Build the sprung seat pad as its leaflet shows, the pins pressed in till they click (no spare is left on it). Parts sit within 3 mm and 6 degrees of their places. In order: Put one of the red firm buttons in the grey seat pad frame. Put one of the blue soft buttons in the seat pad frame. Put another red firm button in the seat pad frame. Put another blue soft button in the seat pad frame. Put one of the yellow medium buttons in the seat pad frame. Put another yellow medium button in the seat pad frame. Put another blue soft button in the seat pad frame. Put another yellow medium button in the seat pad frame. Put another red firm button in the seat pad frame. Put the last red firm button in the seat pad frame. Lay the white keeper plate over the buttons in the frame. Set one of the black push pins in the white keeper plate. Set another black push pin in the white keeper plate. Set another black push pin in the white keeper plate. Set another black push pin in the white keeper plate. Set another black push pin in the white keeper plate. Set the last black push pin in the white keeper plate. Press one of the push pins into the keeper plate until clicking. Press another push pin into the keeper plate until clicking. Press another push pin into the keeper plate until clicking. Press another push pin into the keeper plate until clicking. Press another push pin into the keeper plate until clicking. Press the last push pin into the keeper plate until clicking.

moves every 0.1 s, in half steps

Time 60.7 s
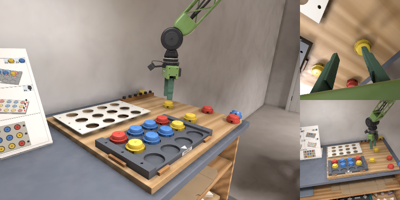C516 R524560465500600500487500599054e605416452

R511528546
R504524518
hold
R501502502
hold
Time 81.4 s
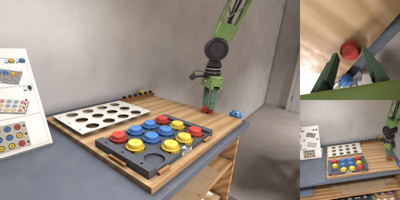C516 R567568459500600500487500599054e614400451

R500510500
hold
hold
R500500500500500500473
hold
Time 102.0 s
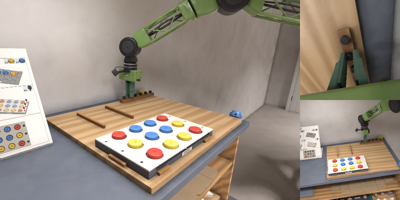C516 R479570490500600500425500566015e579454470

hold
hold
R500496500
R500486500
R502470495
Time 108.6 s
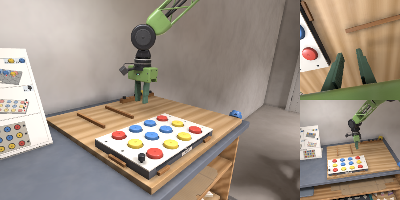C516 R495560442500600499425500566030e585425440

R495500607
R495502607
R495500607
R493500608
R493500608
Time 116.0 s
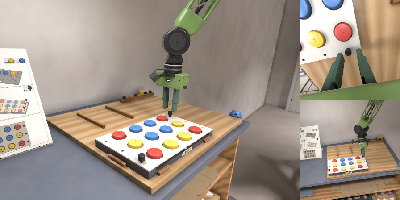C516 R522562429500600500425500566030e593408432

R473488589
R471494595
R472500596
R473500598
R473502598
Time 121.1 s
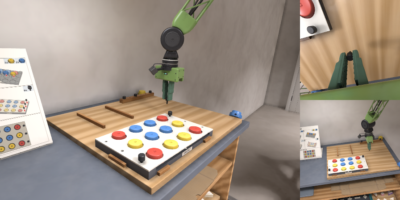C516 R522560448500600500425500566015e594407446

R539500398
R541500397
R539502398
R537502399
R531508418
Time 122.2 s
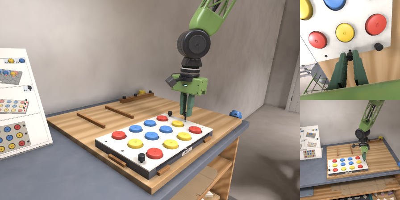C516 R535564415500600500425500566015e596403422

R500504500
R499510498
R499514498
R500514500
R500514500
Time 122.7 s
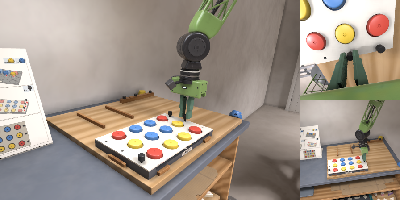C516 R534566415500600500425500566015e596405421

R500516500
hold
R500512500
R500508500
hold
R500506500500500500510
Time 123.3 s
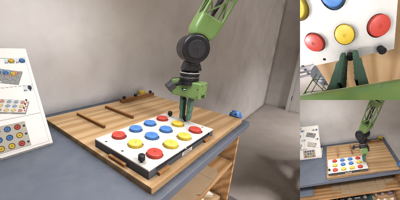C516 R534567415500600500425500566014e595406421

R500504500
R500500500
R500494500
R500494500
R500482500
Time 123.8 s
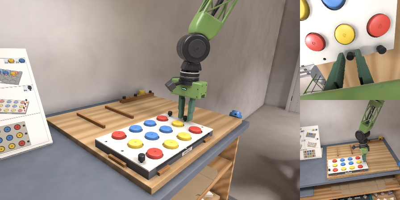C516 R534566415500600500425500566025e595405421

R499466507500500500505
R489466541
R476478579
R469492600
R470496602
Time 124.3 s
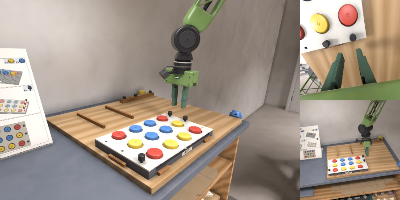C516 R530560432500600500425500566030e596402432

R471500604
R469500605
R469500605
R469502605
R469502605
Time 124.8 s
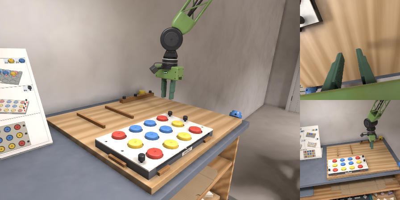C516 R521560461500600499425501566030e594407451

R469500605
R469500605
R469500605
R469502605
R471500604
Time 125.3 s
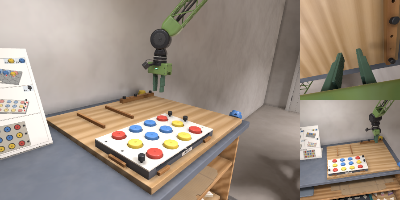C516 R513560490500600499425501566030e593415470

R471500604
R468502603
R470506602
R474514596
R481522565
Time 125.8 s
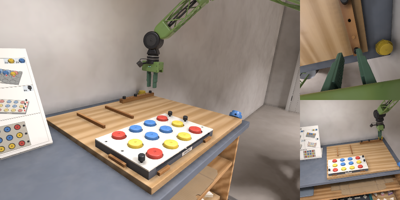C516 R505562517500600499425501566030e592427487

R489530532
R495520509
R499508503
R500498500
hold
R500502500
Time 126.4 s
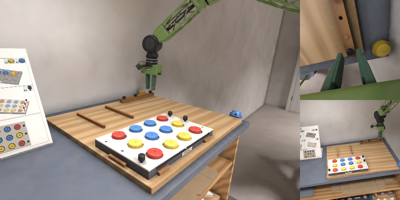C516 R504566519500600500425500566030e591432489

R500508500
R500518500
R500522500
R500518500
R500510500
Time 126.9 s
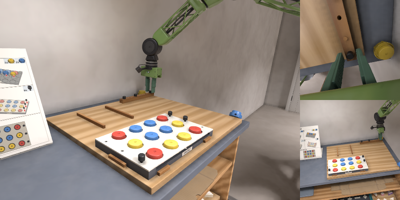C516 R504570519500600500425500566030e590435490

hold
R500502500500500500477
hold
R500500500
hold
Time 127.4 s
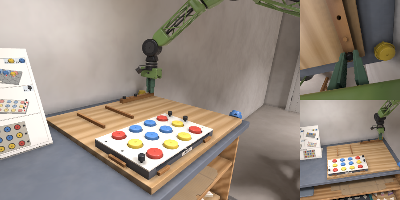C516 R504570519500600500425500566015e590435490

hold
hold
R500498500
R500488500
R501476497
R505460488
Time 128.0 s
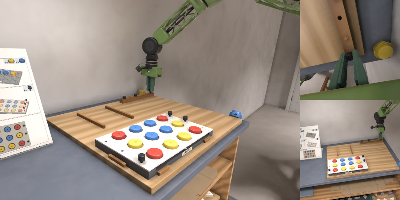C516 R504567519500600500425500566015e591433489

R511452472
R522462440
R533486412
R535496400
R538498401
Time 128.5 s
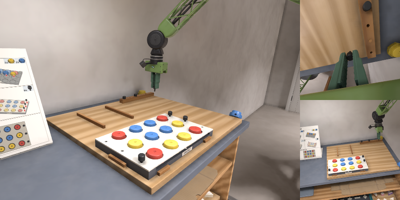C516 R511560501500600500425500566015e593419478

R538500401
R535500400
R538498401
R538498401
R538500401
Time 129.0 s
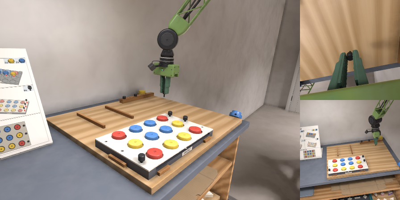C516 R521560474500600500425500566015e595409462

R535502400
R535500400
R538498401
R538500401
R538500401
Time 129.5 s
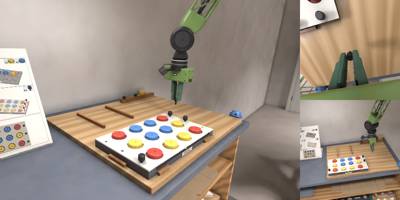C516 R531560446500600500425500566015e597402443

R538500401
R536500402
R536500402
R538500401
R536500402
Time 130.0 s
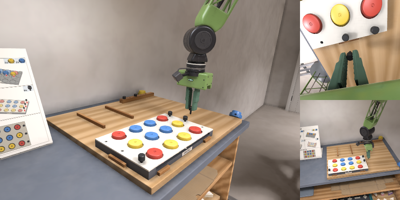C516 R541560419500600500425500566015e600397424

R534506407
R523514435
R514520464
R505514488
hold
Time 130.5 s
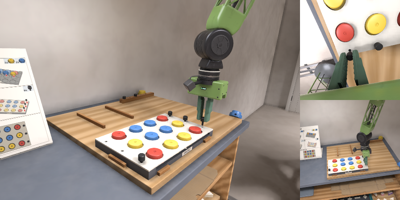C516 R547564404500600500425500566015e601398413

hold
hold
R499506498
R499510498
R500514500
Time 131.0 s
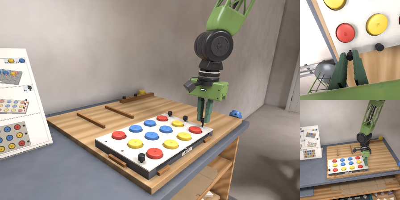C516 R547565404500600500425500566015e600399413

R500516500
R500514500
R500516500
hold
hold
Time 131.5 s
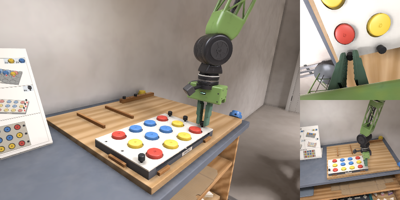C516 R547567404500600500425500566014e599401413

hold
R500504500500500500510
R500500500
hold
R500496500
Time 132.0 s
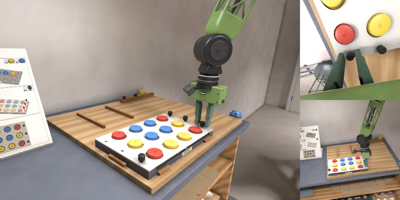C516 R547567404500600500425500566025e599401413

R500484500
R498470505500500500505
R481466529
R460474558
R448488579
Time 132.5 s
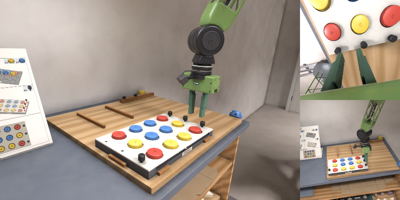C516 R541560413500600500425500566030e600398418

R444496586
R444500586
R444500586
R444502586
R444502586
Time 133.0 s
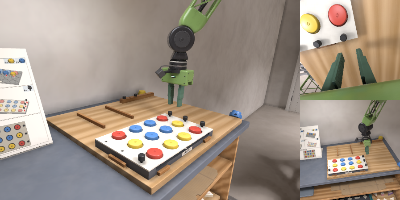C516 R526560436500600500425501566030e595404435

R444500586
R443500584
R442500585
R442500587
R444502586
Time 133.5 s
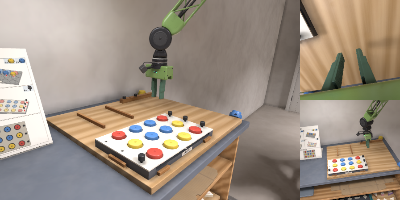C516 R510560460500600500425501566030e591413451

R443500584
R443500584
R444500586
R444502586
R443502584
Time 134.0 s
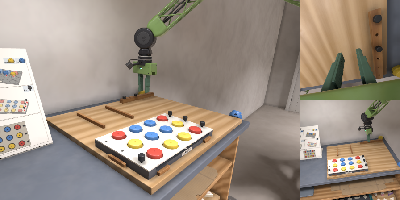C516 R495560483500600500425501566030e587427465

R445508583
R449516577
R466526553
R483528524
R495518507
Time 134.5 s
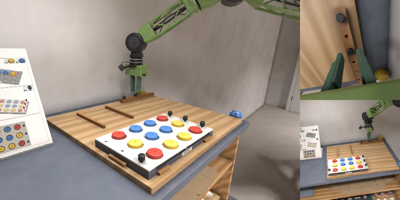C516 R485565497500600500425501566030e583444475

hold
hold
hold
R499510498
R499518498
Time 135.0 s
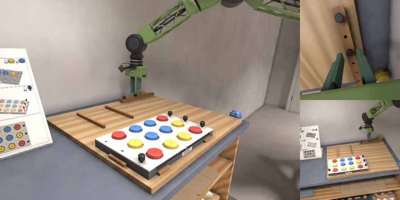C516 R485567497500600500425500566030e582445475

R500522500
R502518499
R502510499
hold
hold
R500500500500500500477
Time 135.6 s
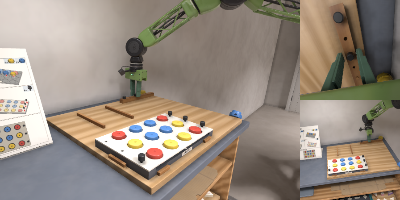C516 R485570497500600500425500566030e582448475

hold
hold
hold
hold
hold
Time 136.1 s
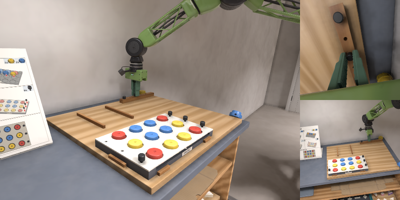C516 R485570497500600500425500566015e582448475

R500492500
R500482500
R498466492
R497454477
R496458446
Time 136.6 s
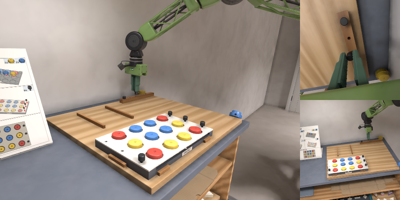C516 R485562494500600500425500566015e583443473

R493476414
R491494395
R491500393
R492498394
R491500393
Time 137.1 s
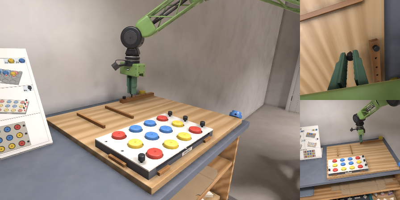C516 R483560466500600500425500566015e581438457

R491500391
R490500394
R490500394
R491500393
R491500393
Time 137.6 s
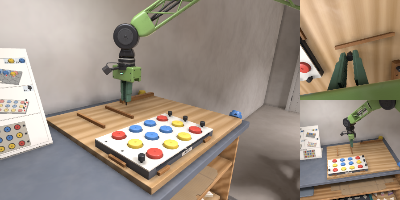C516 R480560436500600500425500566015e580439438

R491500393
R491502391
R491502391
R490500394
R490500394
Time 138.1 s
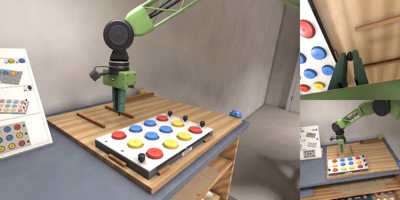C516 R477560406500600500425500566015e579444420

R491498393
R491500393
R491502393
R491504395
R493510414
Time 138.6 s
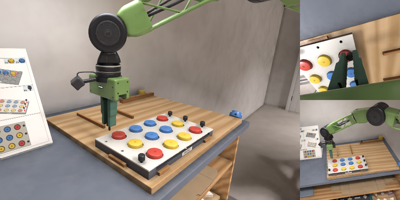C516 R475561377500600500425500566015e580454402

R496520446
R497520475
R498510492
hold
hold
